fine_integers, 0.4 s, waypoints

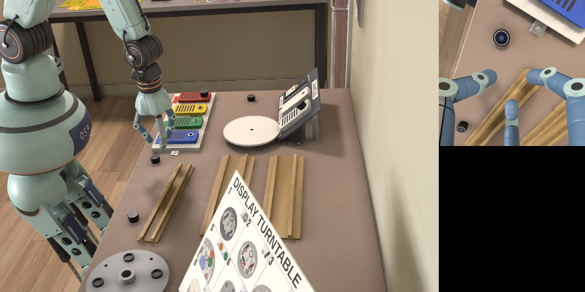R 355 -117 97, 0 1 -100, 100 -5 0, 40, tips 0 -28 147, 25 14 146, -24 14 146. Base. Camera 728 -1278 803, -15 84 -53, 99 12 -10
35492,-11652,9663,-22685,-21644,-122,4047,0,-2834,14658,2465,1381,14623,-2437,1401,14635,0,0,0

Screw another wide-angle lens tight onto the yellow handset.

33071,-27899,8920,-22430,-22029,-14,4006,0,-2823,14655,2469,1395,14618,-2450,1398,14630,2,-24,0
